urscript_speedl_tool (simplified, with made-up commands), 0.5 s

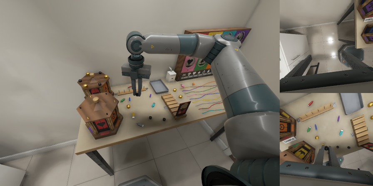R -14 370 407, 1 100 0, 97 -1 -24, 17. L -625 232 157, 0 100 0, 96 0 28, 128. Base. Head -16 42. Camera 527, 0 67 74, 100 0 0

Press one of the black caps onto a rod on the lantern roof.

right: speedl(in_tool([-0.063, -0.215, -0.059, 0.00, 0.00, 0.00]), a=5)
right: rq_move(255)
left: speedl(in_tool([0.000, 0.000, 0.000, 0.00, 0.00, 0.00]), a=5)
left: rq_move(0)
set_base([0.000, 0.000, 0.000])
set_head([0.00, 0.00])
